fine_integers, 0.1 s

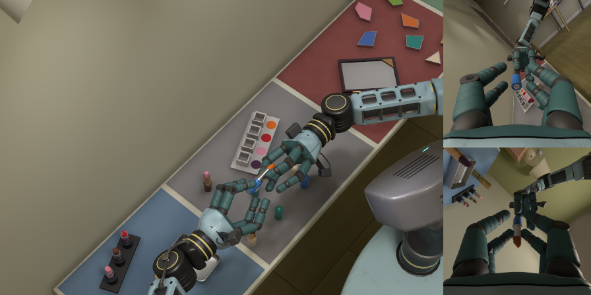R 397 -55 983, 0 100 -1, -70 0 71, 20, tips 19 -18 131, 19 18 131, -19 13 130, -19 -13 130. L 395 7 1010, 0 -100 1, -70 0 -71, 32, tips 19 24 131, 19 -24 131, -19 -24 131, -19 24 131. Base. Camera -62 527 2288, 38 -37 -85, -74 -67 -4
39735,-5513,98251,-7325,17695,17604,2021,1859,-1829,13124,1857,1812,13125,-1857,1300,13029,-1857,-1290,13024,39531,744,101021,7224,-17570,17667,3167,1857,2382,13087,1857,-2405,13087,-1857,-2404,13087,-1857,2416,13083,0,0,0

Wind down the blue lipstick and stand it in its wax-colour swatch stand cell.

39656,-5437,98219,-7293,17675,17631,2072,1859,-1866,13126,1857,1806,13129,-1857,-230,12343,-1857,233,12343,39506,-446,100969,7259,-17588,17690,3214,1857,2449,13048,1857,-2441,13064,-1857,-2440,13063,-1857,2452,13059,-1,4,0
